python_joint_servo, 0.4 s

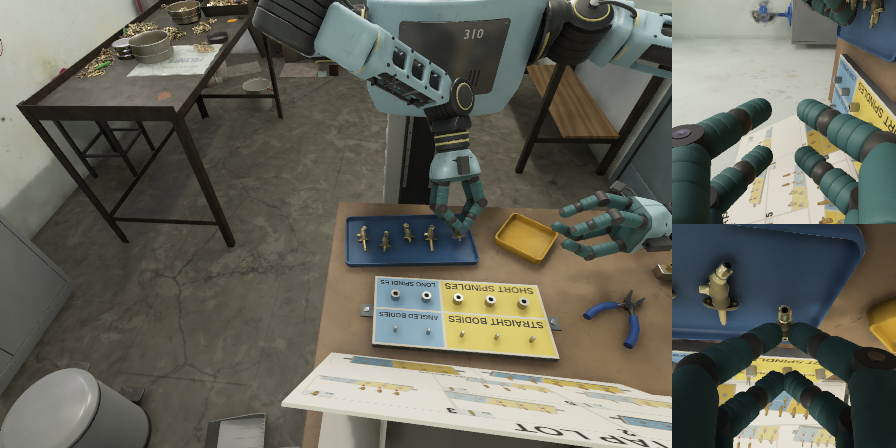R joints 120 7 -118 133 -122 68 -147, 368 28 57, 59 16 -79, -23 97 2, 2, tips 19 -8 131, 19 10 131, -19 6 130, -19 -6 130. L joints 66 77 -90 103 3 57 64, 442 172 131, 13 -99 0, 0 0 -100, 15, tips 19 16 131, 19 -16 131, -19 -16 131, -19 16 131. Torso joints 635. Base. Camera 845 -124 567, -67 -11 -74, -10 99 -6
right.servo_j([2.091, 0.125, -2.056, 2.313, -2.122, 1.178, -2.573])
right.gripper.move(0.002)
right.move_thumb(0.019, -0.008, 0.131)
right.move_index(0.019, 0.010, 0.131)
right.move_middle(-0.019, 0.006, 0.130)
right.move_ring(-0.019, -0.006, 0.130)
left.servo_j([1.153, 1.350, -1.569, 1.805, 0.061, 0.997, 1.123])
left.gripper.move(0.015)
left.move_thumb(0.019, 0.016, 0.131)
left.move_index(0.019, -0.016, 0.131)
left.move_middle(-0.019, -0.016, 0.131)
left.move_ring(-0.019, 0.016, 0.131)
torso.move(0.635)
base.move(0.000, 0.000, 0.000)

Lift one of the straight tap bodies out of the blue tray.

right.servo_j([2.023, 0.296, -1.879, 2.109, -1.593, 1.167, -2.497])
right.gripper.move(0.000)
right.move_thumb(0.019, -0.002, 0.129)
right.move_index(0.019, -0.001, 0.126)
right.move_middle(-0.019, -0.002, 0.126)
right.move_ring(-0.019, 0.002, 0.126)
left.move_thumb(0.019, 0.015, 0.131)
left.move_index(0.019, -0.016, 0.132)
left.move_middle(-0.019, -0.016, 0.132)
left.move_ring(-0.019, 0.015, 0.131)
